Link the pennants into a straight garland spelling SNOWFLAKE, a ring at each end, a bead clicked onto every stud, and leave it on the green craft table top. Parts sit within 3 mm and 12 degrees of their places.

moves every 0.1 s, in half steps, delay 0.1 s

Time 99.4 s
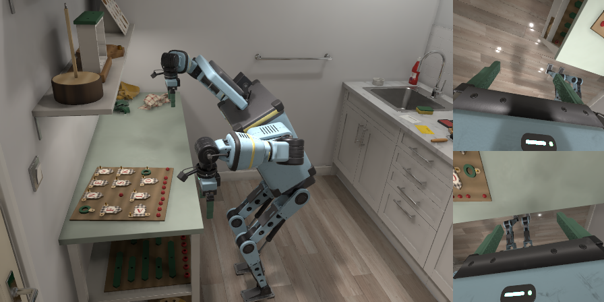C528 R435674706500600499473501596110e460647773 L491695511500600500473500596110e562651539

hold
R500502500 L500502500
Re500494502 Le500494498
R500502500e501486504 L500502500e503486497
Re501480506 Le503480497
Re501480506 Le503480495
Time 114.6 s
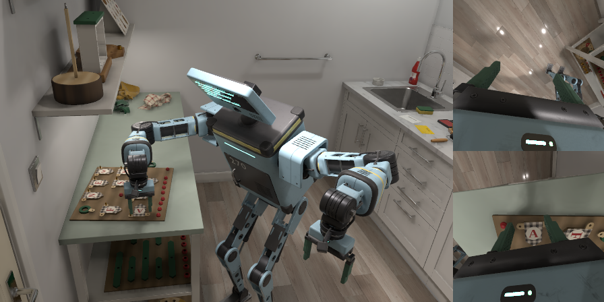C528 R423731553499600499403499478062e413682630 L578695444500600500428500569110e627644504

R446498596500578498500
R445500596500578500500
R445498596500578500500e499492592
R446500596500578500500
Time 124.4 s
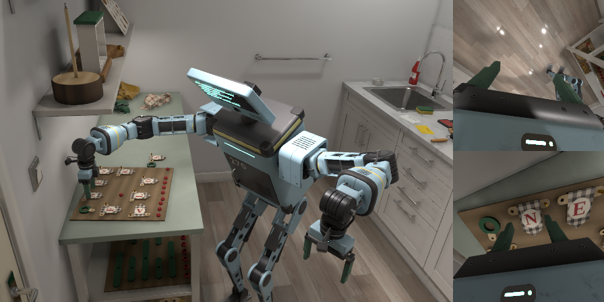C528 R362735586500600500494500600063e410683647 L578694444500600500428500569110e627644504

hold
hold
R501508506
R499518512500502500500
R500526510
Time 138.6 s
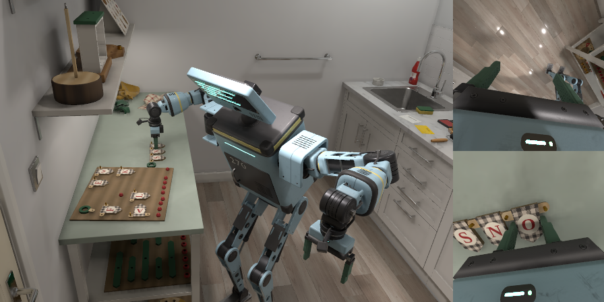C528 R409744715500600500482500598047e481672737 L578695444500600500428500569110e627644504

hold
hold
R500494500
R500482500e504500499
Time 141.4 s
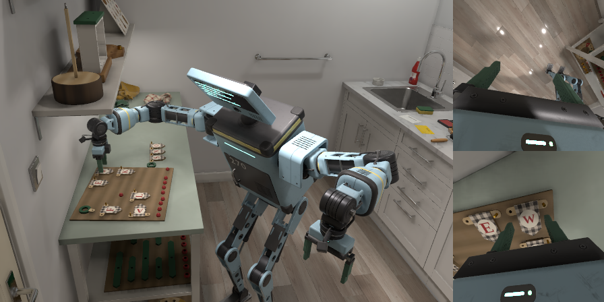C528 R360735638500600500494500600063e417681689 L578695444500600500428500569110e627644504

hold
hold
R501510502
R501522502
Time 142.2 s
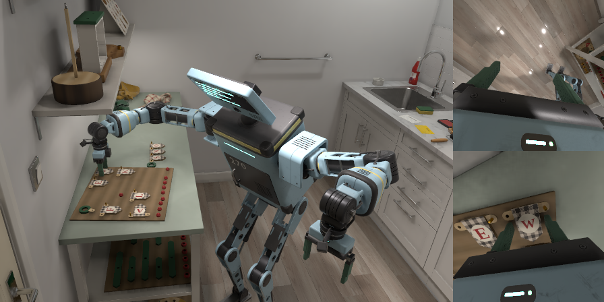C528 R360741638500600500495500600063e417682690 L578695444500600500428500569110e627644504

hold
R500500500500500500460
R500500500500500500460
R500500500500500500460
R500500500500500500460
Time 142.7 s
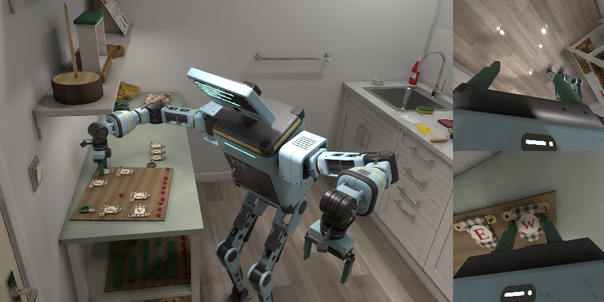C528 R360741638500600500495500600048e417682690 L578695444500600500428500569110e627644504

R500498500500500500490
R500488500500500500490
R501472502500500500490
R508456516
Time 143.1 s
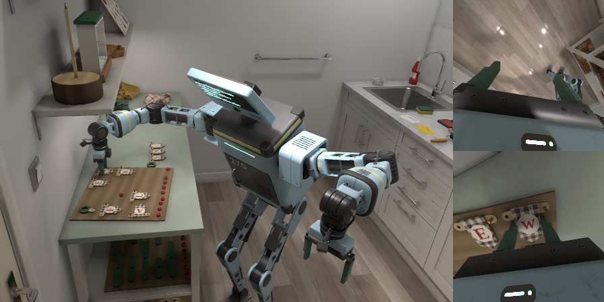C528 R360740638500600500495500600047e417682690 L578695444500600500428500569110e627644504

R516448535
R530462563500498500500
R543484586500496500500
R549496596500496500500
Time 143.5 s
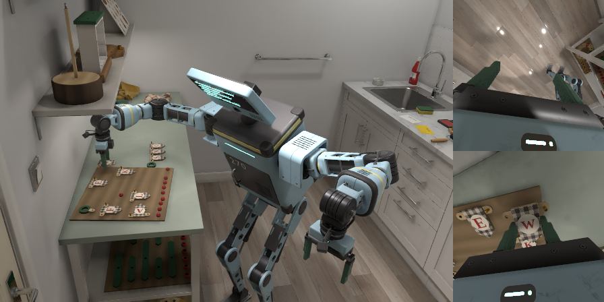C528 R363731646500600500494500600047e421679697 L578695444500600500428500569110e627644504

R551498596500496498500
R551498596500496498500
R551500596500496498500e573486566
R551500598500496498500
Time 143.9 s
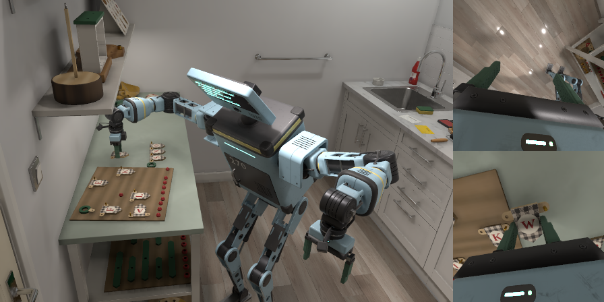C528 R373731667500600500491500600047e434675714 L578695444500600500428500569110e627644504

R551500598500496500500
R551500598500496500500
R551498596500496498500e577488541
R549498596500496498500e574494534
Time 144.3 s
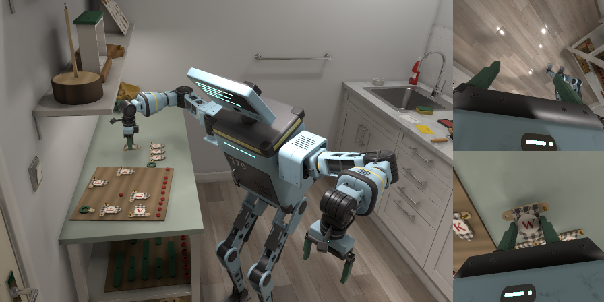C528 R384731688499600500488500599047e451672726 L578694444500600500428500569110e627644504

R549500596500496500500e575496530
R551500598500496500500e574494526
R551498598500496500500e571494521
R551500596500496498500e566496516
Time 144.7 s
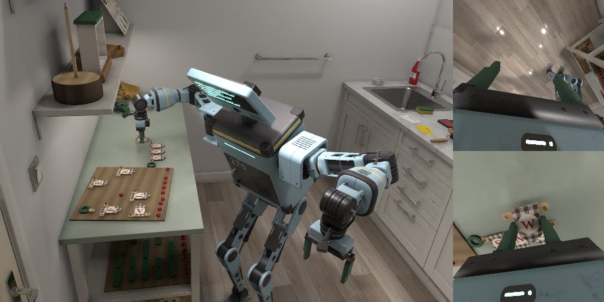C528 R394731709500600500485500599047e467671733 L578694444500600500428500569110e627644504

R550504594500496498500e561498512
R541518580e545506509
R529534558500498500500e530508505
R515538530e516506502
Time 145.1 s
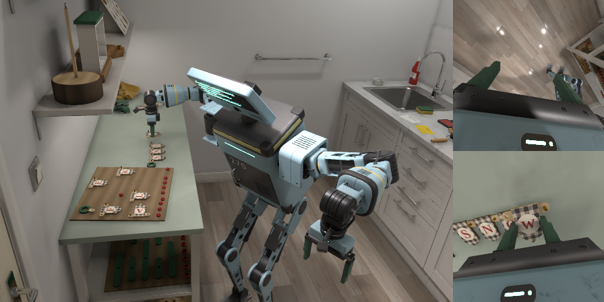C528 R404732729500600500482500598047e480671736 L578694444500600500428500569110e627644504

R506532510e504508501
R500518500
hold
hold
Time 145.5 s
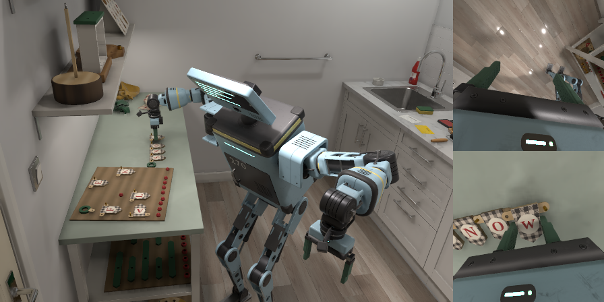C528 R405739733500600500482500598047e482672737 L578694444500600500428500569110e627644504

hold
hold
R500500500
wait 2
R500506498
R501510496
R500514498
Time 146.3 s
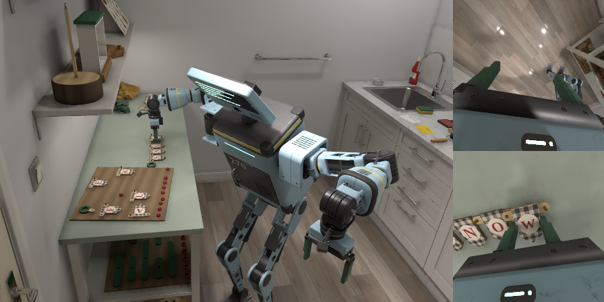C528 R406740732500600500482500598047e482673737 L578695444500600500428500569110e627644504

R500516500
R500516500
R500514500
R500508500
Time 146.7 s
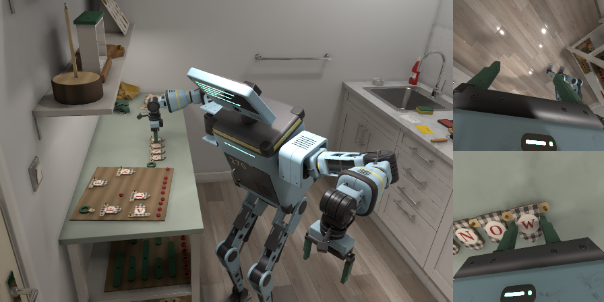C528 R406743732500600500482500598047e481673737 L578694444500600500428500569110e627644504

hold
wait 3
R502502500
hold
R501500502
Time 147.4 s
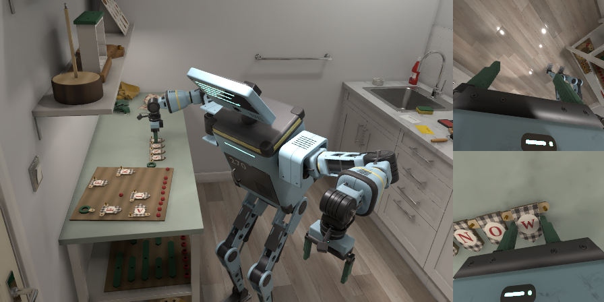C528 R406744732500600500482500598047e481674737 L578695444500600500428500569110e627644504

R501502502500500500513
hold
hold
hold
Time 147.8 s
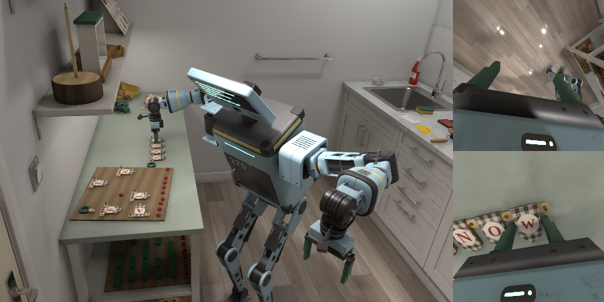C528 R406744733500600500482500598060e482674737 L578695444500600500428500569110e627644504

R498496500
R500486500
R500472498
R500450492
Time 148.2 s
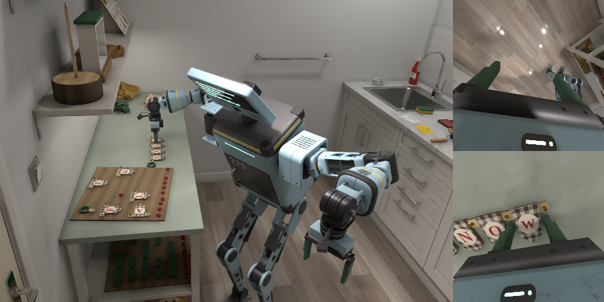C528 R406743733500600500482500598060e482673737 L578695444500600500428500569110e627644504

R497436479500500500503e502484499
R492450438e490490498
R487476400500502500500e474494496
R483492381500504500500e460498495
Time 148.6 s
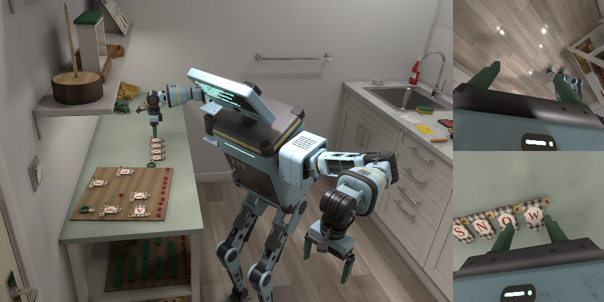C528 R405732726500600500482500598063e482670737 L579695444500600500428500569110e627644504

R482498377e450502492
R484500375500502500500e441502488
R486502376500502500500e430504482
R484502375498502500500e427506479
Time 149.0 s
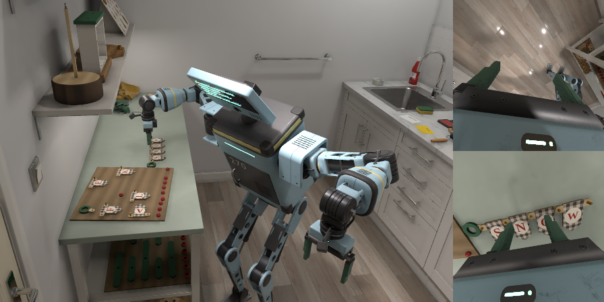C528 R403731701500600501484499599063e472670735 L578695444500600500428500569110e627644504

R484502377498502500500e422508473
R484500377498504500500e416514466
R484500375
R484500375500502502500
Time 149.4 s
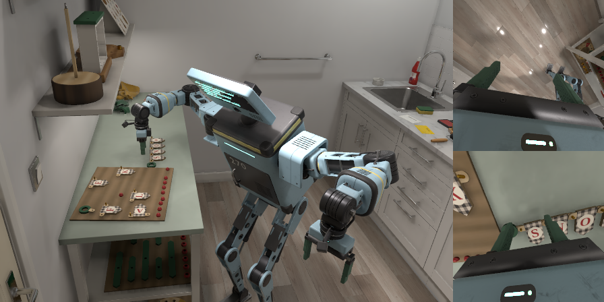C528 R400731674500600500486500599063e455672728 L578694444500600500428500569110e627644504

R486502376500502502500
R486500377
R484500377500502500500
R483500379500504500500
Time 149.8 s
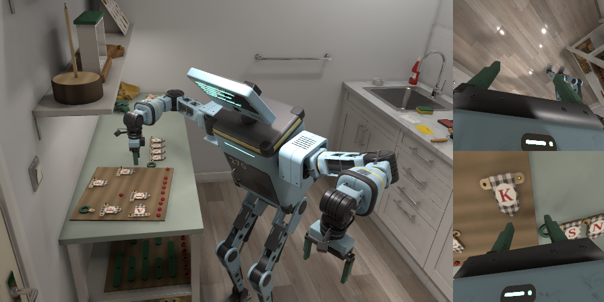C528 R398731647500600500487500599063e435675715 L578695444500600500428500569110e627644504

R486502377
R484500375498502500500
R484500375e442514396
R486500377500502502500e452508392
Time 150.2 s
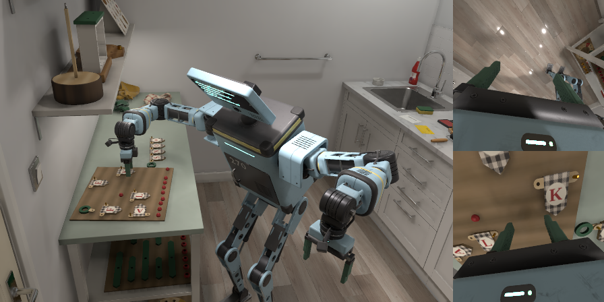C528 R395731621501600500490500599063e419681694 L578694444500600500428500569110e627644504

R486500377500504502500e460508390
R486502377e468508384
R484500377500502502500
R484500377500502502500
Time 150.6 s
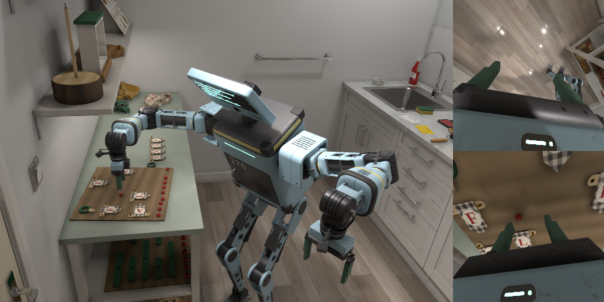C528 R393731594501600500492500600063e411682669 L578695444500600500428500569110e627644504

R485500379
R488506394498502501500
R489512417
R491520451
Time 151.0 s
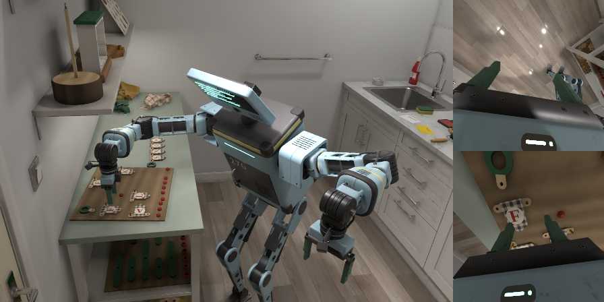C528 R390731569500600500493500600063e410683643 L578695444500600500428500569110e627644504

R495524478500500500500
R497518495
hold
hold
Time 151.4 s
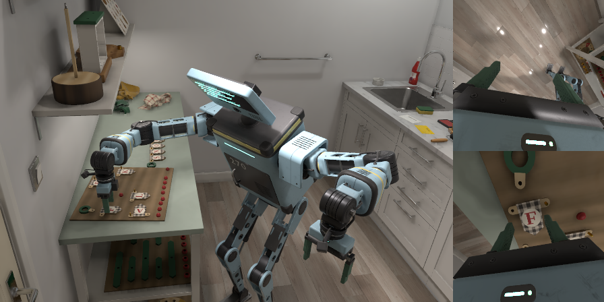C528 R389735562501600500494500600063e412685635 L578695444500600500428500569110e627644504

hold
hold
R501510506500502500500
R499520512e499502514
R500528510
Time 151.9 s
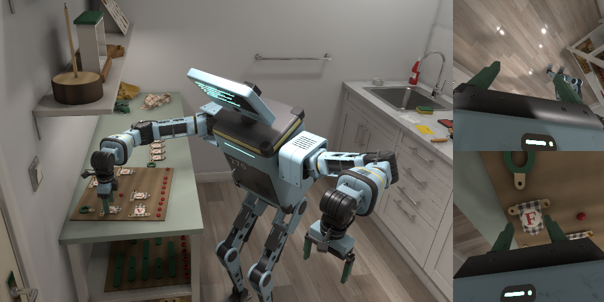C528 R389736562500600500494500600063e412685636 L578695444500600500428500569110e627644504

R499528504
R500520500
hold
R500500500
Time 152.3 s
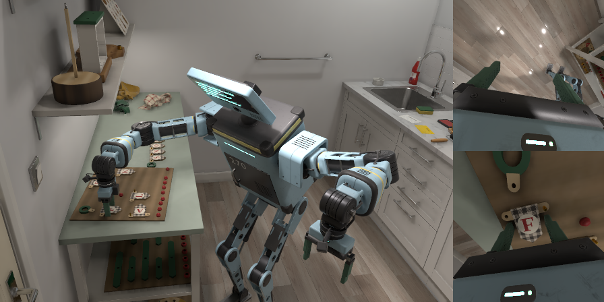C528 R389741564500600500495500600063e412687637 L578695444500600500428500569110e627644504

hold
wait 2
R500500500500500500460
R500500500500500500460
R500500500500500500460
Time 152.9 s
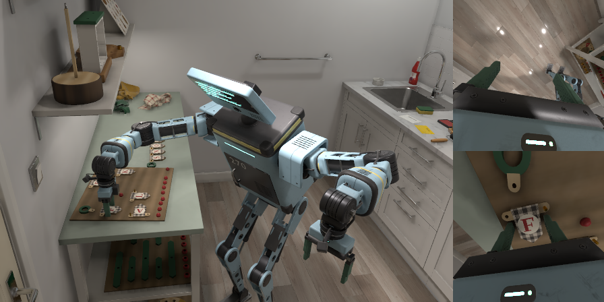C528 R389741564500600500495500600054e412687637 L578695444500600500428500569110e627644504

R500500500500500500460
R500500500500500500490
R500500500500500500490
R500494500500500500490
R500480500
R502462509
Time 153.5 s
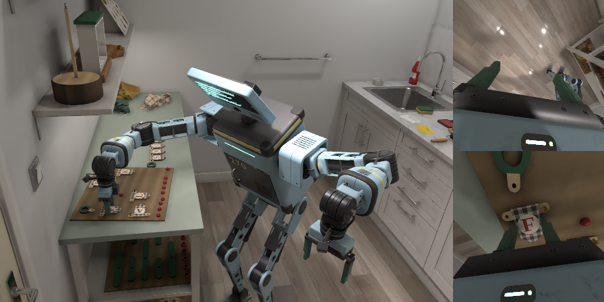C528 R389741564500600500495500600047e412687637 L578695444500600500428500569110e627644504

R502448527
R505454559
R509474594500498500500
R511492620e498492621
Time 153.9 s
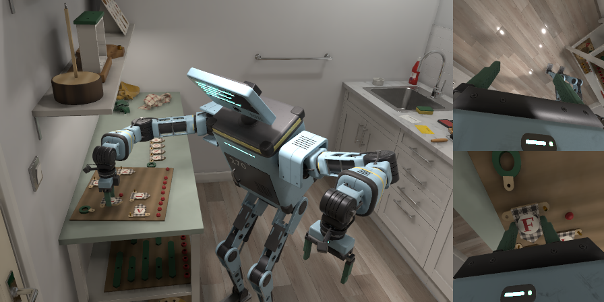C528 R390732570500600500494500600047e410684644 L578695444500600500428500569110e627644504

R511498626500498498500
R513500626500498498500
R513500626500496498500
R511500626
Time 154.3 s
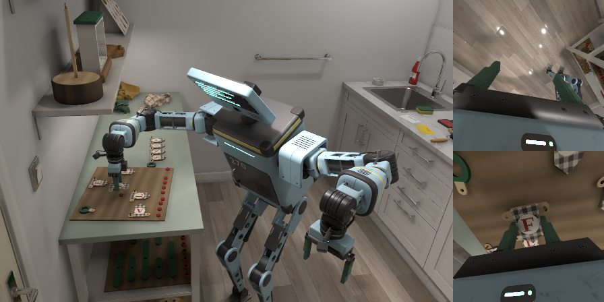C528 R391730596499600500493500600047e411682671 L578695444500600500428500569110e627644504

R511500628
R511502626502498499500
R512500624500496498500
R513500626
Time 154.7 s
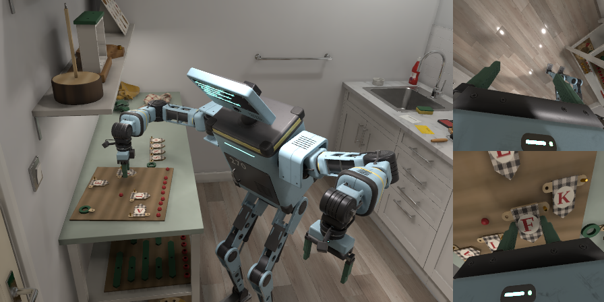C528 R393730623500600500491500600047e420680695 L578694444500600500428500569110e627644504

R513500626500498500500
R513500626502498500500e581480583
R511498626502496500500
R512498624
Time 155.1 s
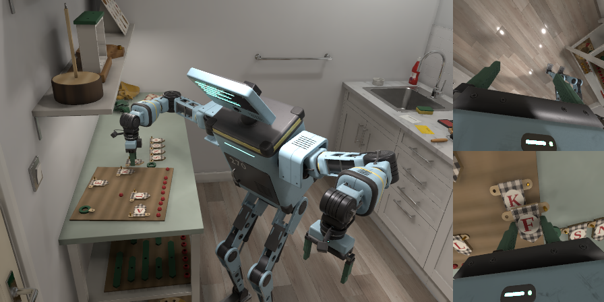C528 R395731650500600500489500599047e436675716 L578695444500600500428500569110e627644504

R511500626500498498500
R511500626500498498500e586486547
R511500626e580490537
R512500624500498500500e575490530
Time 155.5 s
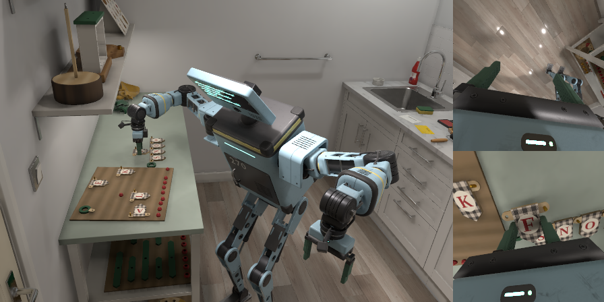C528 R397731677500600500487500599047e455671728 L578695444500600500428500569110e627644504

R513498626502496500500e570494525
R514500624e561496519
R512500624500498500500e553494512
R512500624500498498500e543500510
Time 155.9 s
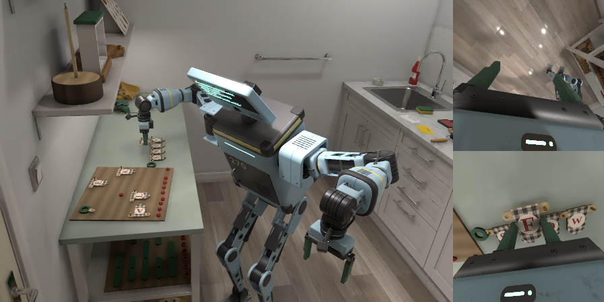C528 R399731704500600500485500599047e470670734 L578694444500600500428500569110e627644504

R511498626e533504508
R511500626502498500500
R512500624502496500500
R511508609
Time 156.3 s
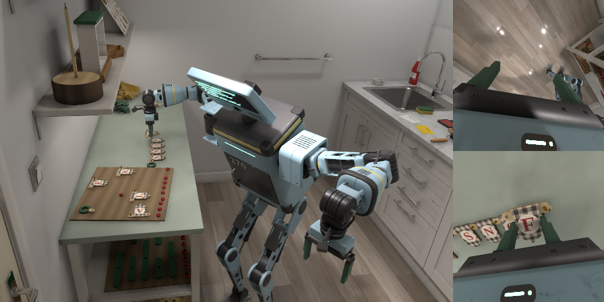C528 R401731731500600499483501599047e477670736 L578695444500600500428500569110e627644504

R509528584
R505538550
R499536520500498500500
R499526504
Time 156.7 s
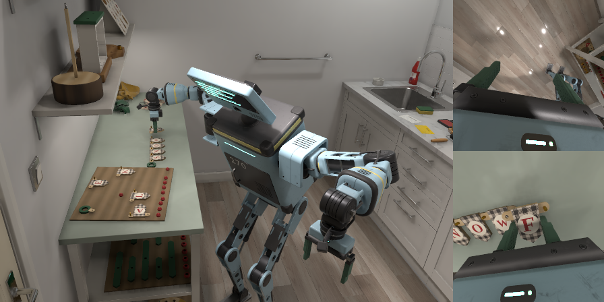C528 R402736749500600500482500598047e478672736 L578694444500600500428500569110e627644504

hold
hold
hold
hold
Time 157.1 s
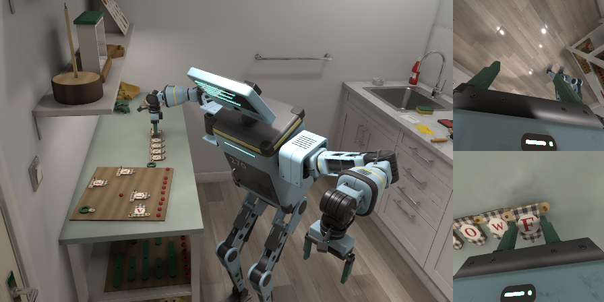C528 R402739750500600500481500598047e477673736 L578695444500600500428500569110e627644504

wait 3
R500506498
R500512498
R500516500
R500516500e500512500
R500516500
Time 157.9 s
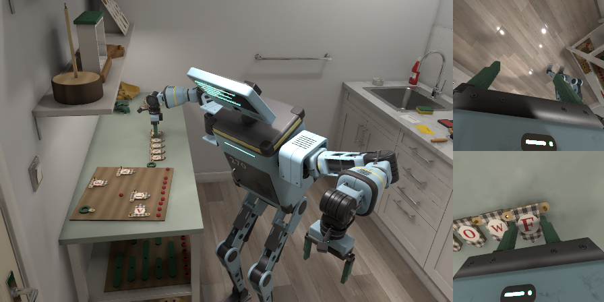C528 R402741750500600500481500598047e477673736 L578695444500600500428500569110e627644504

R500514500
R500508500
hold
hold
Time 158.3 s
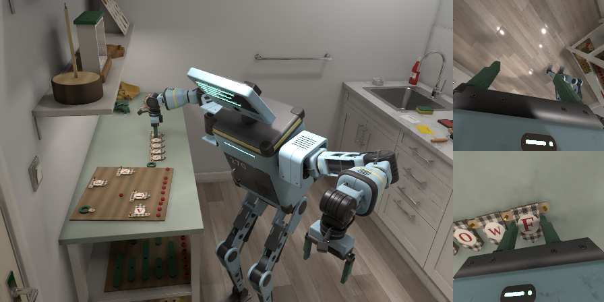C528 R402744750500600500481500598047e477675736 L578694444500600500428500569110e627644504

hold
hold
R500502500500500500513
hold
hold
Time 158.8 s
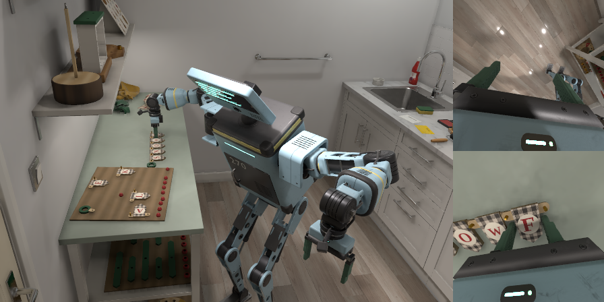C528 R402744750500600500481500598060e477675736 L578695444500600500428500569110e627644504

hold
R500492500
R500480500
R501460496
R501440488
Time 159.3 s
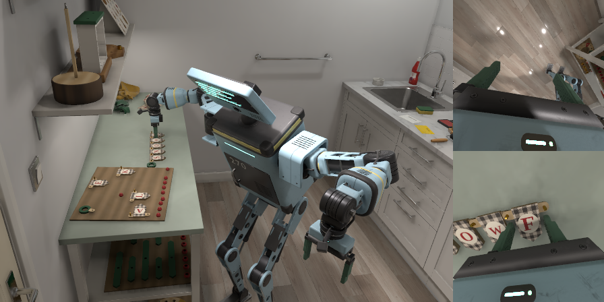C528 R402742750500600500481500598060e477674736 L578694444500600500428500569110e627644504

R501440459500502500503
R503464417
R504484386500502500500e510492500
R505496376500504500500e500498500
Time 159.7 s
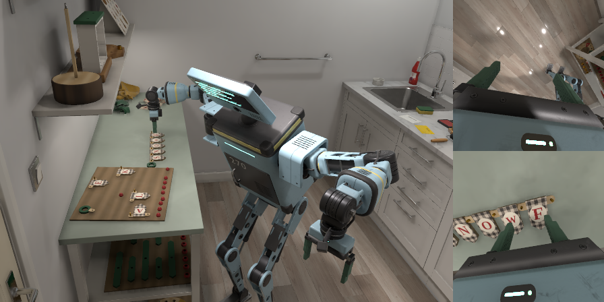C528 R403731741500600500482500598063e480669736 L578694444500600500428500569110e627644504

R503500373e490498498
R503502373498502500500e478498497
R505502374498502500500e468500495
R503500373498504500500e457500492
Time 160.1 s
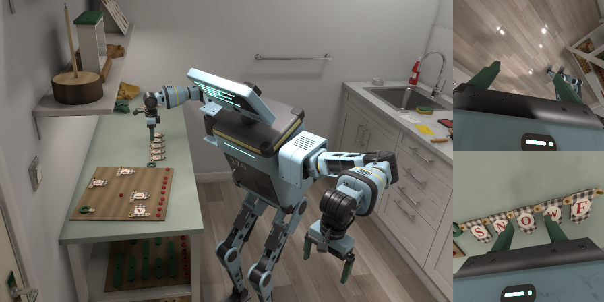C528 R405731714500600500484500599063e478669736 L578695444500600500428500569110e627644504

R503502373e449504490
R503500375500502500500e440506486
R505500374500502500500e429508479
R505502374498504500500e422510473
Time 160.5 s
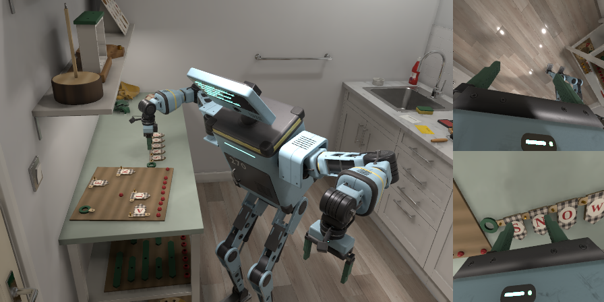C528 R406731687500600501486499599063e467669733 L578694444500600500428500569110e627644504

R505502374e412514463
R503500375498502501500e408518454
R503500373500502502500
R505500374500504500500
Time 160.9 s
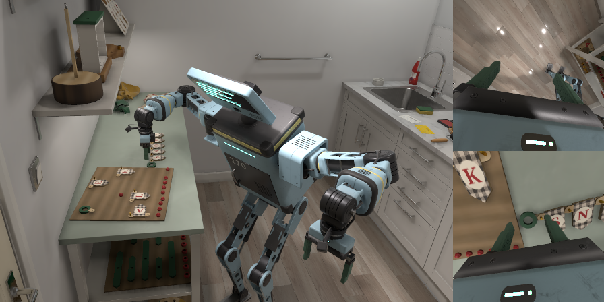C528 R408731660500600500488500599063e449672725 L578694444500600500428500569110e627644504

R505502374
R505500376498504500500
R505500374
R505500376
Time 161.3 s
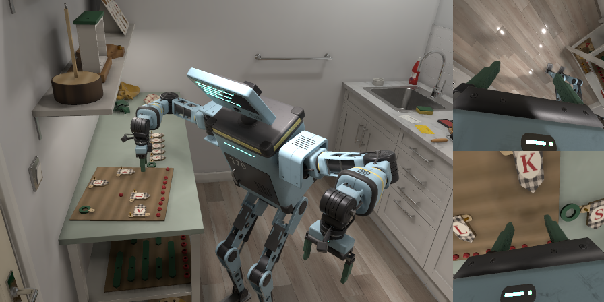C528 R410731633500600500491500600063e429677708 L578695444500600500428500569110e627644504

R505502376500502502500e434522388
R505500376500504502500e444514382
R505502384
R505508400498502500500
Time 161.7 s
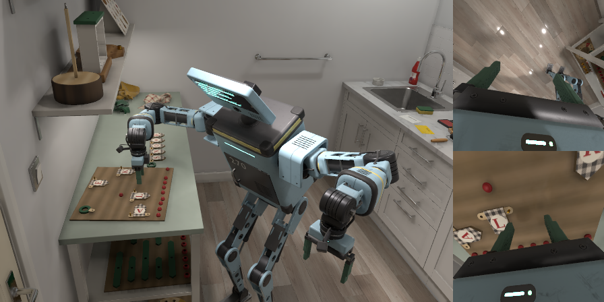C528 R412731606500600501493499600063e415682683 L578694444500600500428500569110e627644504

R504516429498502500500
R502524464
R501522488
hold
